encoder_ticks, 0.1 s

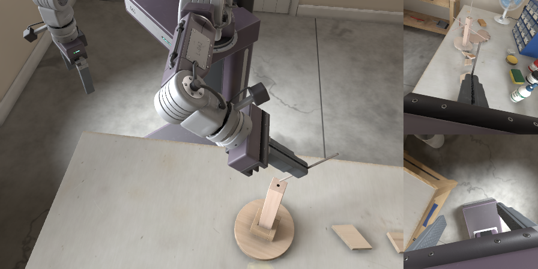R joints -32 39 82 0 59 32, 431 49 106, 0 0 -100, 0 -100 0, 110. L joints 46 55 36 -53 89 90, 264 700 279, -57 57 -60, 71 71 0, 2. Torso joints 684. Camera 627 891 861, -37 -49 -79, -80 60 0
1679,2495,2983,2048,2714,2416,110,2571,2674,2456,1440,3058,3076,2,684

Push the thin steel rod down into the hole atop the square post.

1680,2497,2981,2048,2715,2416,110,2571,2677,2453,1441,3059,3074,0,684
